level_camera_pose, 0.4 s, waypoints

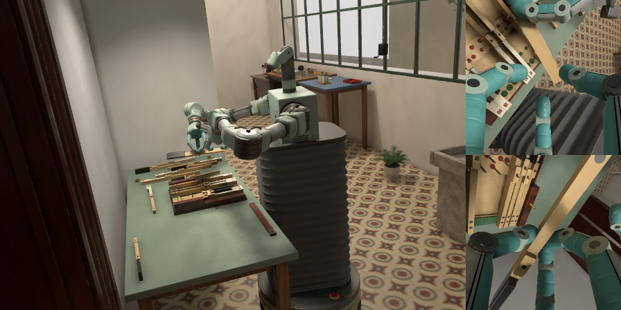R -229 543 1750, 7 71 -70, 6 -70 -71, 6, tips 0 -15 146, 5 7 143, -6 7 143. L -136 505 1700, -16 67 72, -7 -74 67, 39, tips 0 28 146, 24 -14 146, -24 -14 146. Base. Camera 771, -4 31 95, 99 12 0
R443636688507571430506430429006t500500500i500500500m500500500 L466626675484567572493426567039t500500500i500500500m500500500 B500500500

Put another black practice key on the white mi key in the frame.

R443638688509571430508430429000t500519489i485487488m515488488 L467626672484569571492427568039i499501500m500501500
